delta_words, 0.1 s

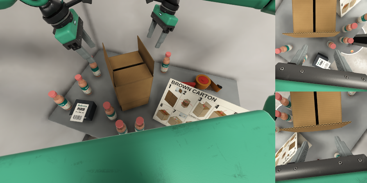R 74 334 483, -32 94 -12, -42 -3 91, 70. L -170 288 347, 29 95 10, 17 6 -98, 70. Base. Head -10 58. Camera 749, 0 85 52, 100 0 0

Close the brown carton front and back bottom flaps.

R right 1 down 39 near 1 tipnear 1 cw 2 L left 8 down 48 away 22 tipnear 2 ccw 11 tipright 3 B500500500
